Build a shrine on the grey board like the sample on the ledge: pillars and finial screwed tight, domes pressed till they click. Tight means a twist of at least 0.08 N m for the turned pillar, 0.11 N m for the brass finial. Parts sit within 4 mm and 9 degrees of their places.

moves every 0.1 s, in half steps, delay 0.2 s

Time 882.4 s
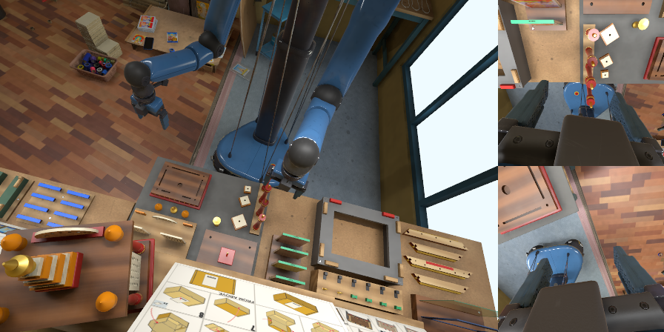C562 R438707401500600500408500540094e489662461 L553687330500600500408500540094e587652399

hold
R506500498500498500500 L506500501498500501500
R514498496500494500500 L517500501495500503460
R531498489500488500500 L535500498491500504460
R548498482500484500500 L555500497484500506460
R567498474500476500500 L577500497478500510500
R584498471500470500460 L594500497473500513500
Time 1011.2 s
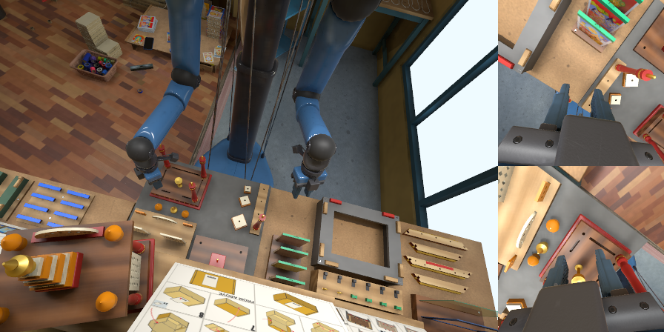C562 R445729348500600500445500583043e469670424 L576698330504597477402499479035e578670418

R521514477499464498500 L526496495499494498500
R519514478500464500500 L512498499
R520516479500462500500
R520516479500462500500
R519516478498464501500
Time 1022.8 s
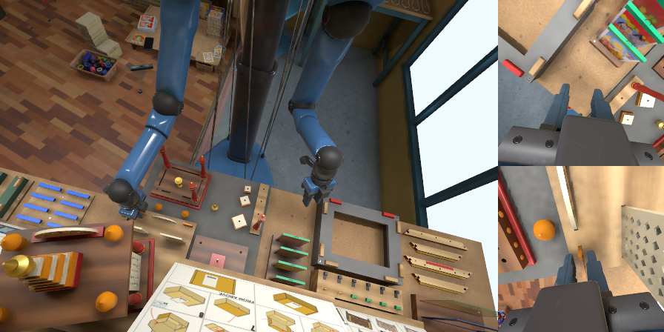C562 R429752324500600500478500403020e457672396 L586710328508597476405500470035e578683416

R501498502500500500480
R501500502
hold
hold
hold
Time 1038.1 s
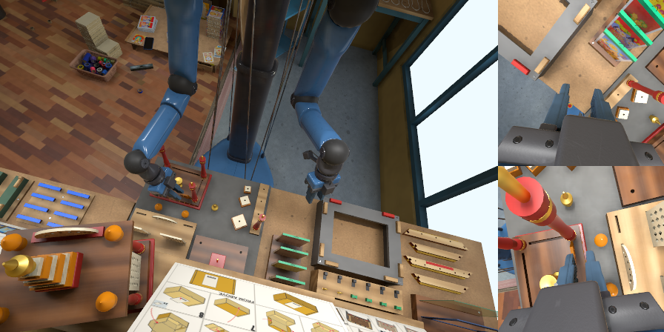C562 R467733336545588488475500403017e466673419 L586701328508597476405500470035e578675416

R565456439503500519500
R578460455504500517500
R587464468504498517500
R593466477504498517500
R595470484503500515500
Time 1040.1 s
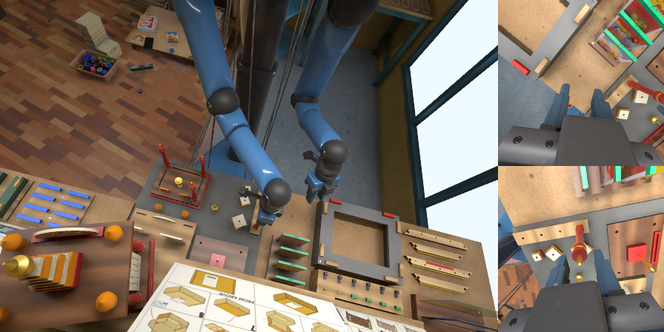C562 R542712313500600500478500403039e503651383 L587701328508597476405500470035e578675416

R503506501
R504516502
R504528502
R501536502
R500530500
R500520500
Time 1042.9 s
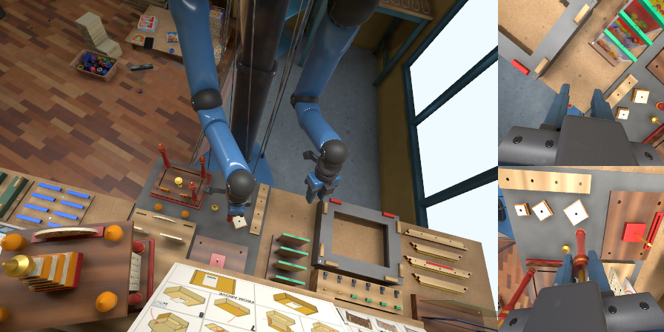C562 R513711319497600500504500400023e488662393 L586701328508597476405500470035e578675416

R392492522502474506500
R393494523502476506500
R395494527502476506500
R395494529502474506500
R396496531502474506500
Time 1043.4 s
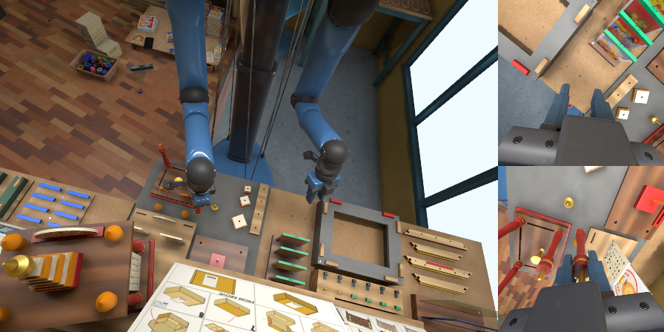C562 R484708325493600500527502404023e478668402 L587701328508597476405500470035e578675416

R399498536502472503500
R402500541500470500500
R409504547501470497500
R419508552502468496500
R441510552503470493500
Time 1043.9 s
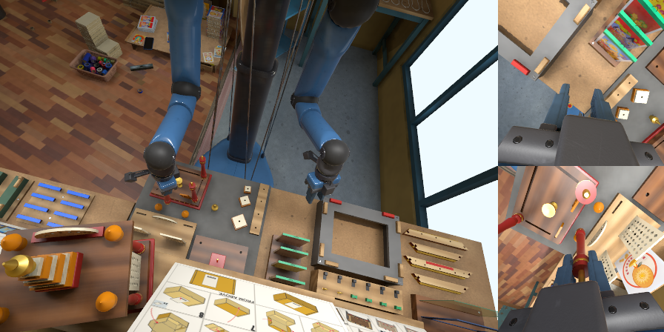C562 R459708333490600499549504413023e470671412 L587701328508597476405500470035e578675416

R461512546503476491500
R480512535503482491500
R492512524503488493500
R497514514502494496500
R501514504502498499500
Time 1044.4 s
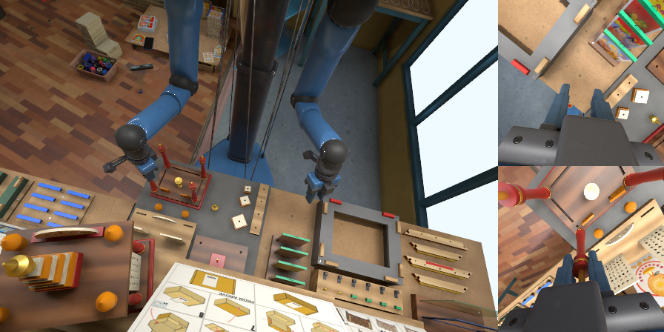C562 R441710346498600499570501429023e467673421 L586701328508597476405500470035e578675416

R500510500
hold
hold
hold
hold
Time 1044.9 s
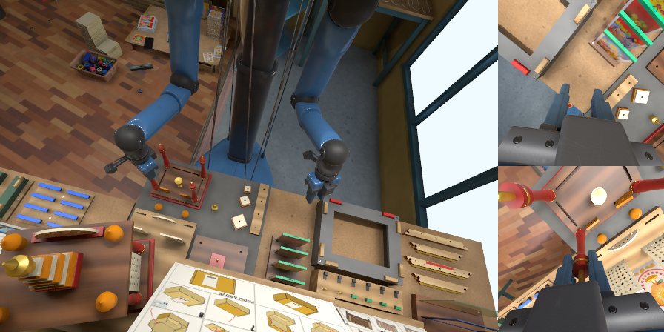C562 R441714349500600500573500432023e467673422 L587701328508597476405500470035e578675416

R503502501
R503504501
R501506502
R500506500
R500508500
R500508500
R498506501
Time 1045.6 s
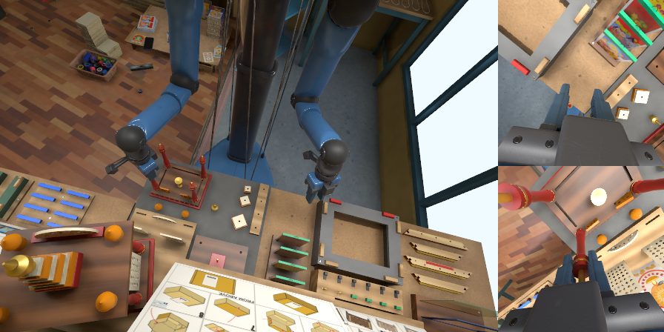C562 R441715349500600500573500432023e467673422 L587701328508597476405500470035e578675416

R498504501
hold
hold
R500502500500544500500
R500502500500590500500
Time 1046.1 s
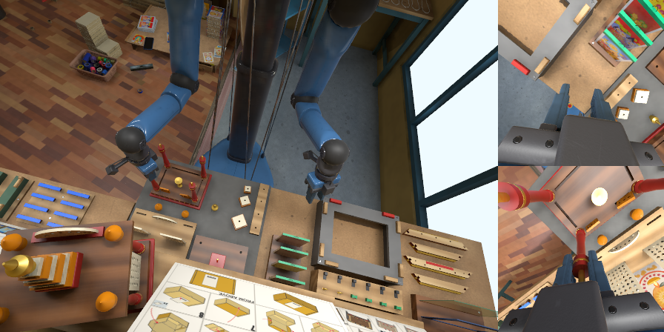C562 R441716349500600500573500432023e467673423 L587701328508597476405500470035e578675416

R500502500500604500500
R501504502500606500500
R501504502500608500500
R500504500500608500500
R500504500500606500500
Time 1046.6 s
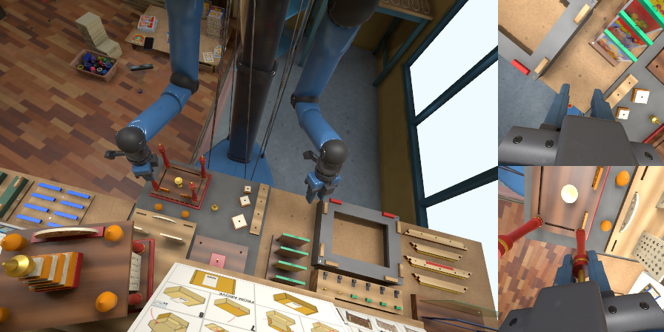C562 R441716349500600500519500402023e468673423 L587701328508597476405500470035e578675416

R500504500500606500500
R501504502500608500500
R501504502500608500500
R501504502500606500500
R501504502500606500500
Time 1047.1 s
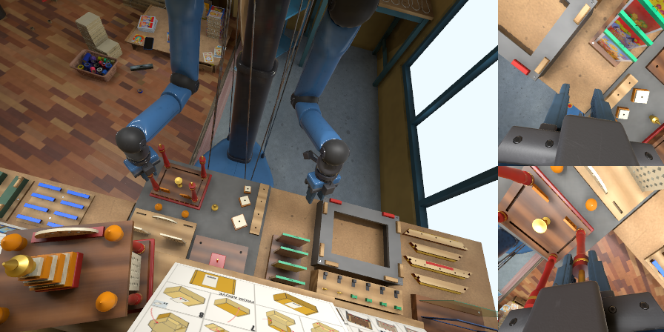C562 R441716349500600500427500432023e468673423 L587701328508597476405500470035e578675416

R501504502500608500500
R501504502500608500500
R501504502500608500500
R501504502500606500500
R501504502499606498500
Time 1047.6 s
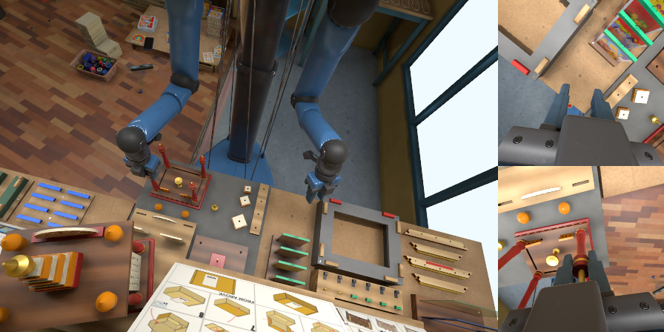C562 R441716349500600500407500535023e468673423 L587701328508597476405500470035e578675416

R501504502499608498500
R503504501500608500500
R503504501500606500500
R501504502499606498500
R501504502499608498500
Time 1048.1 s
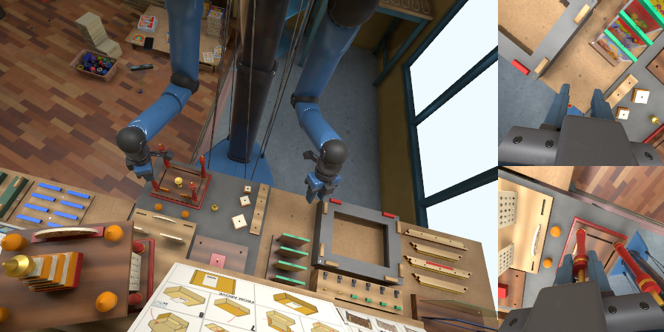C562 R441716349500600500481500598023e468673423 L587701328508597476405500470035e578675416

R503504501500608500500
R503504501500606500500
R501504502499606498500
R501504502499604498500
R502504499500592500500
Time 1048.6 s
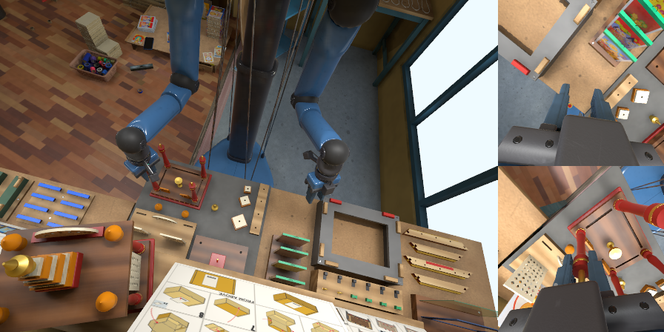C562 R441716349500600500565500576023e468673423 L587701328508597476405500470035e578675416

R502504499500576500500
R501504502500554500500
R501504502500534500500
R500504500500518500500
hold
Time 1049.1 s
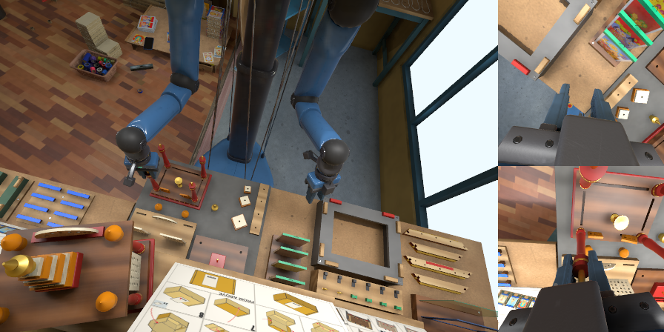C562 R441716349500600500600500499023e468673423 L587701328508597476405500470035e578675416

hold
R500500500
hold
hold
hold
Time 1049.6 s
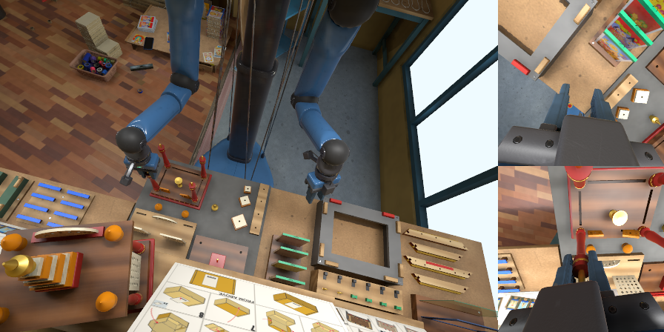C562 R441716349500600500600500492023e468673423 L587701328508597476405500470035e578675416

R500500500500500500511
hold
hold
hold
R500500500500498500500
R500500500500464500500
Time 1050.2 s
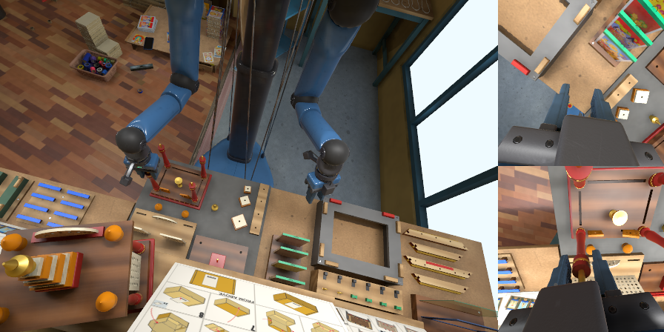C562 R441716349500600500600500492034e468673423 L587701328508597476405500470035e578675416

R501502502500422500500
R501502502500402500500
R501502502500398500500
R500500500500398500500
R500500500500398500500
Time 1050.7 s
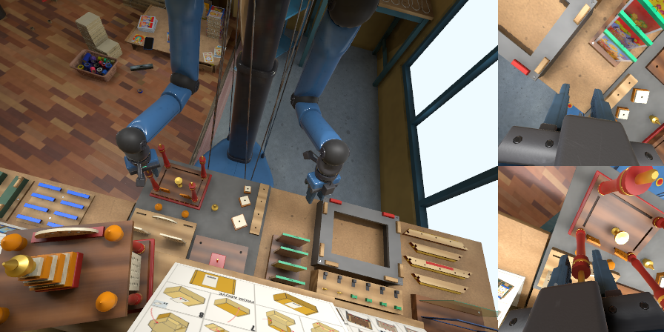C562 R441717349500600500588500548034e468673423 L587701328508597476405500470035e578675416

R500500500500396500500
R500500500500396500500
R500500500500398500500
R500498500500398500500
R500498500500396500500
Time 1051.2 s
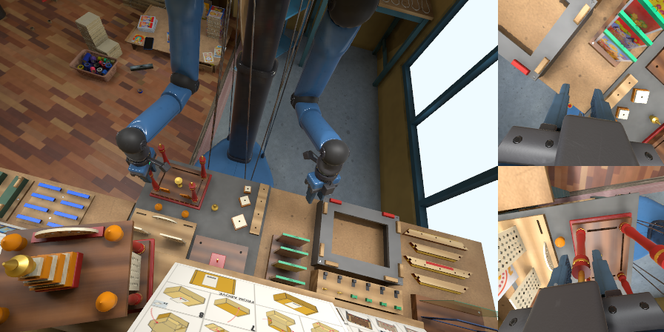C562 R441717349500600500509500600034e468673423 L587701328508597476405500470035e578675416

R498500501500396500500
R499500503500398500500
R501500502500398500500
R500500500500396500500
R500500500500396500500
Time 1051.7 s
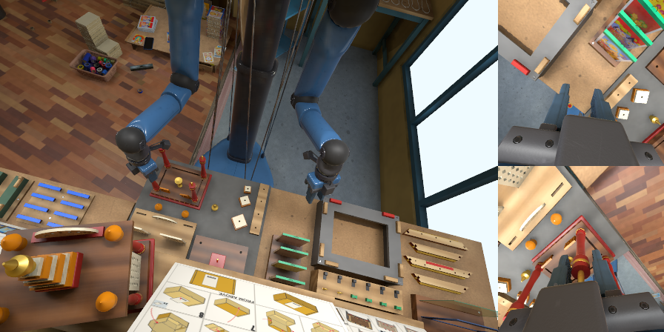C562 R441717349500600500429501570034e468673423 L587701328508597476405500470035e578675416

R500500500500396500500
R500500500500398500500
R500498500498398501500
R500498500498396501500
R500500500501396502500
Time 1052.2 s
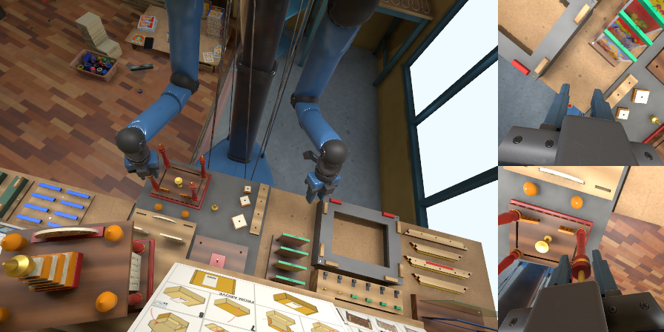C562 R441717349501600500405501469034e468673423 L587701328508597476405500470035e578675416

R500500500501398502500
R500500500500398500500
R500500500500398500500
R500500500500408500500
R501498502500424500500
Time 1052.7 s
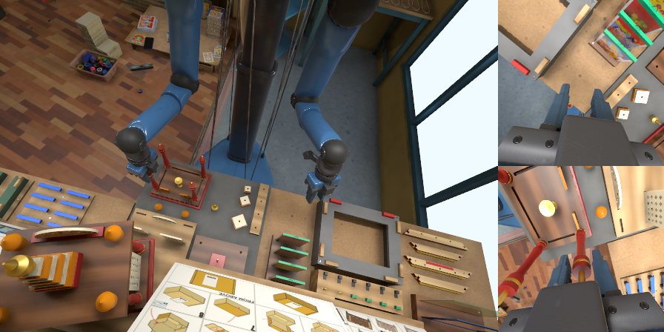C562 R441717349500600500464500407034e468673423 L587701328508597476405500470035e578675416

R501498502500444500500
R500500500500464500500
R500500500500482500500
hold
hold
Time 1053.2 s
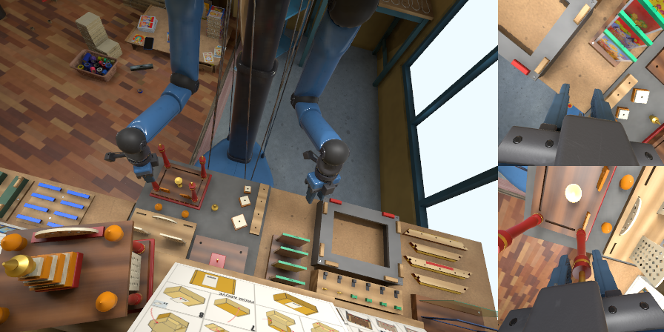C562 R441717349500600500527500404034e468673423 L587701328508597476405500470035e578675416

R500500500500500500466
hold
hold
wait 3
R500500500500502500500
R500500500500536500500
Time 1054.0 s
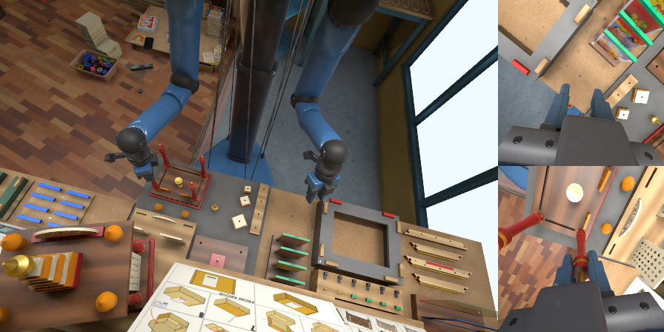C562 R441717349500600500529500404023e468673423 L587701328508597476405500470035e578675416

R500500500500578500500
R500500500500598500500
R500500500500602500500
R500500500500602500500
R498500501500602500500
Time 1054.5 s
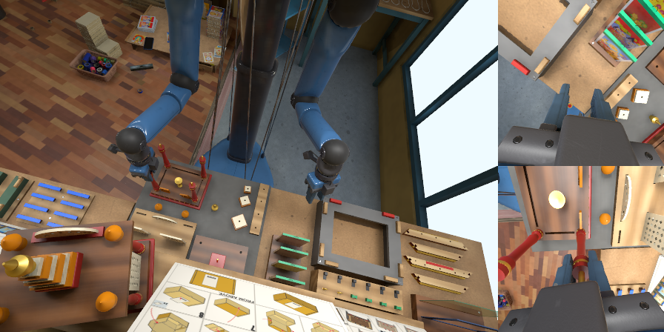C562 R441717349500600500482500402023e468673423 L587701328508597476405500470035e578675416

R498500501500604500500
R501500502500604500500
R501500502500604500500
R501500502500604500500
R501500502500602500500
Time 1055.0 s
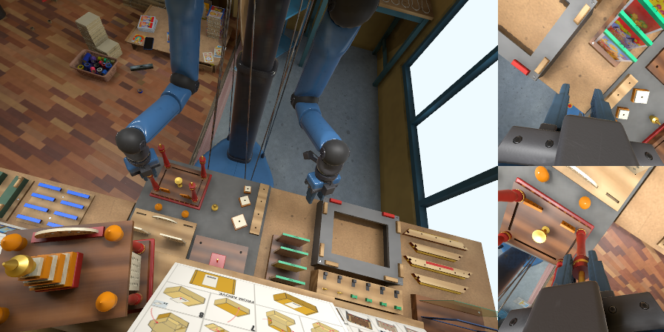C562 R441717349500600500408500461023e468673423 L587701328508597476405500470035e578675416

R501500502500602500500
R501500502500604500500
R501500502500604500500
R501500502500602500500
R501500502500602500500
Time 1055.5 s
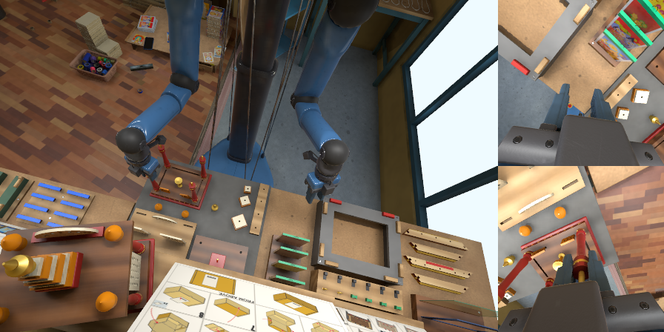C562 R441717349500600500417500555023e468673423 L586701328508597476405500470035e578675416

R501500502500604500500
R501500502500604500500
R501500502500604500500
R501500502500602500500
R501500502500602500500
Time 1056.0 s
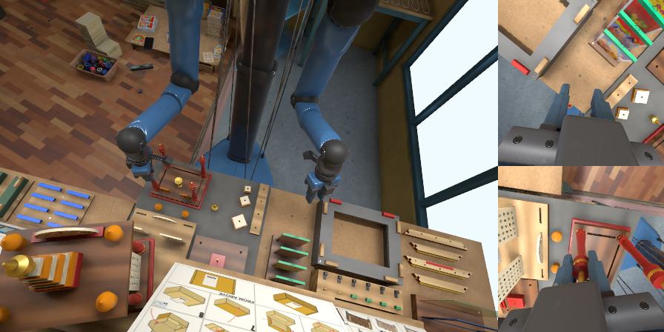C562 R441717349500600500500500600023e468673423 L586701328508597476405500470035e578675416

R501500502500604500500
R501500502499604498500
R500500500499602498500
R500500500500592500500
R500500500500576500500
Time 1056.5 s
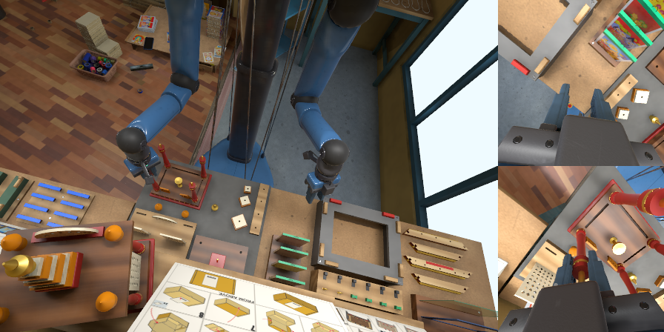C562 R441717349500600500578500563023e468673423 L587701328508597476405500470035e578675416

R500500500500556500500
R500500500500538500500
R500500500500520500500
hold
hold
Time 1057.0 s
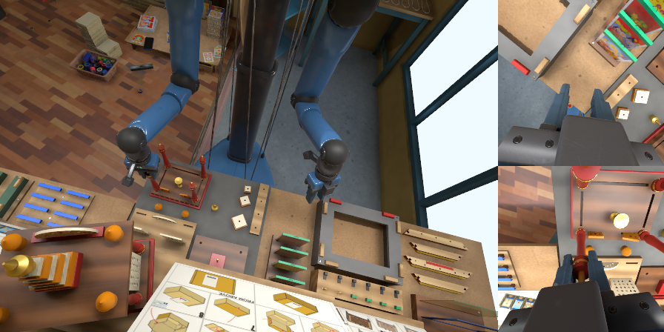C562 R441717349500600500600500494023e468673423 L587701328508597476405500470035e578675416

R500500500500500500511
hold
hold
hold
hold
hold
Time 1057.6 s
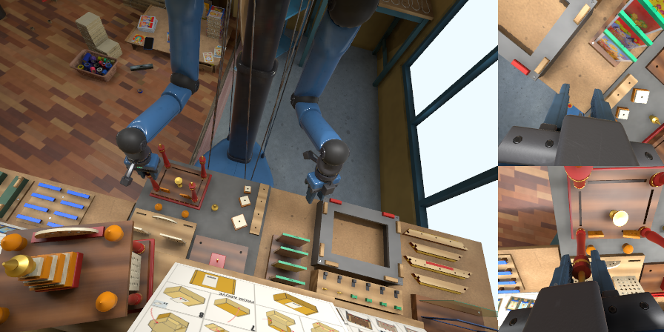C562 R441717349500600500600500491034e468673423 L587701328508597476405500470035e578675416

R500500500500496500500
R500500500500464500500
R500498500500424500500
R501498502500402500500
R500500500500398500500
R500500500500396500500
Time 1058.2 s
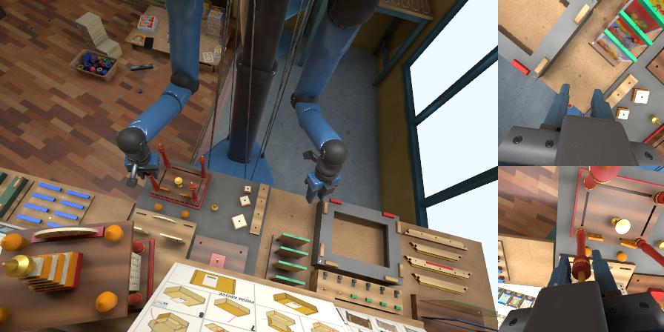C562 R441717349500600500599500511034e468673423 L587701328508597476405500470035e578675416

R500500500500396500500
R501500502500398500500
R500500500500398500500
R500498500500396500500
R500498500500398500500
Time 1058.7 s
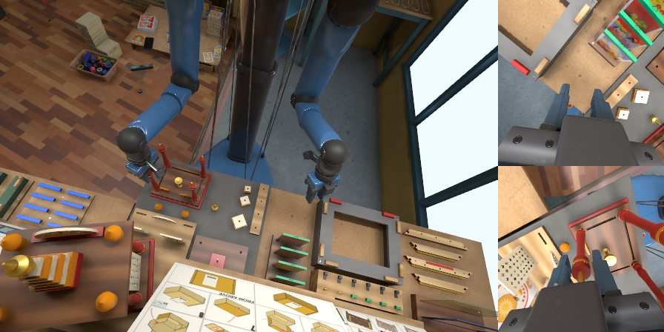C562 R441717349500600500538500593034e468673423 L587701328508597476405500470035e578675416

R500500500500398500500
R500500500500396500500
R500500500500396500500
R500500500500398500500
R500500500500398500500
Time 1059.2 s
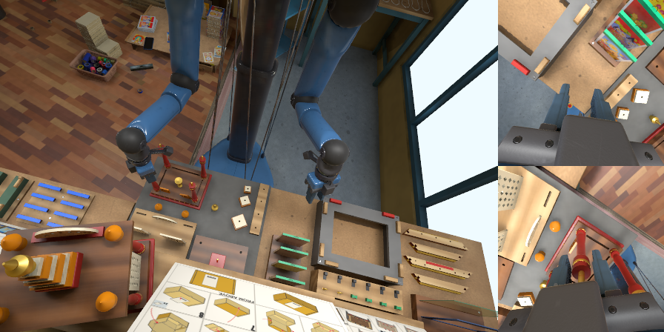C562 R441717349500600500443501582034e468673423 L587701328508597476405500470035e578675416

R500500500500396500500
R501500502500396500500
R501498502500398500500
R500498500498398501500
R500500500498396501500
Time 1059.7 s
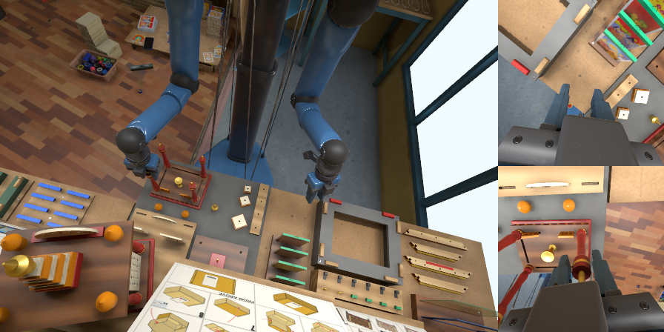C562 R441717349501600500400501498034e468673423 L587701328508597476405500470035e578675416

R498500501501396502500
R500500500501396502500
R500500500500398500500
R500500500500400500500
R500500500500410500500
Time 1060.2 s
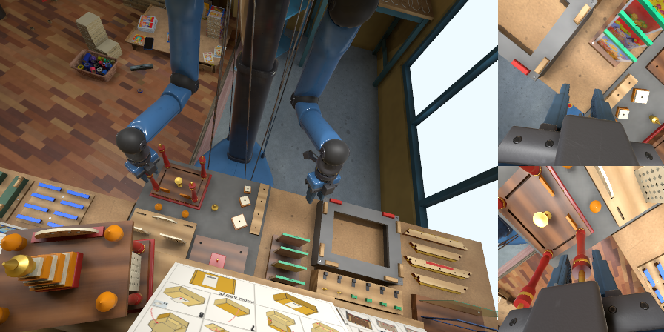C562 R441717349500600500447500415034e468673423 L587701328508597476405500470035e578675416

R500498500500424500500
R500498500500444500500
R500500500500462500500
R500500500500480500500
hold
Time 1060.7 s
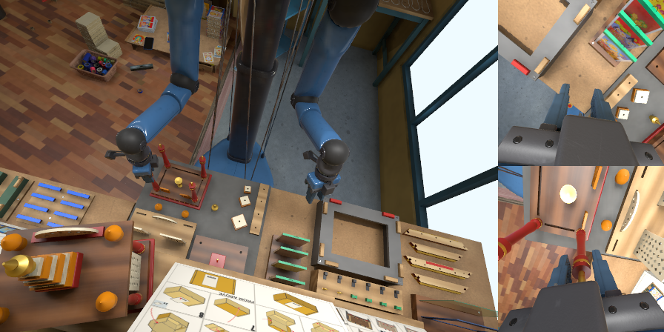C562 R441717349500600500521500402034e468673423 L587701328508597476405500470035e578675416

hold
R501500502500500500466
hold
hold
hold
hold
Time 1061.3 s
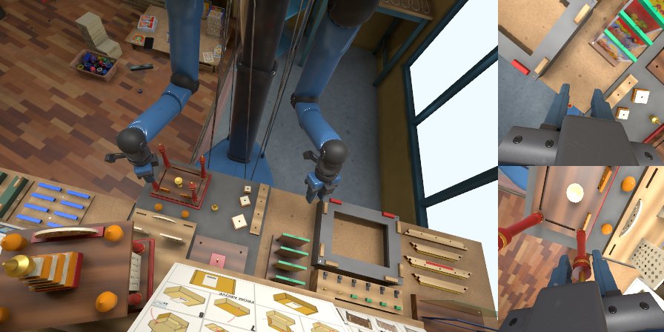C562 R441717349500600500530500405034e468673423 L587701328508597476405500470035e578675416

hold
R500500500500504500500
R500500500500536500500
R500500500500576500500
R498500501500598500500
